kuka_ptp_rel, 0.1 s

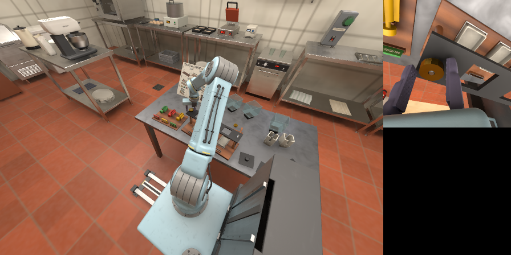R joints 82 49 34 94 -50 55 -171, 330 -487 161, 0 -1 -100, -84 -55 0, 44. Torso joints 534. Base. Camera -20 118 777, 34 -55 -76, -85 -52 0

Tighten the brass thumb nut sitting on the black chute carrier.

PTP_REL {A1 -0.11, A2 -0.01, A3 -0.02, A4 0.08, A5 0.00, A6 -0.11, A7 0.13}
GRIP(4.0)
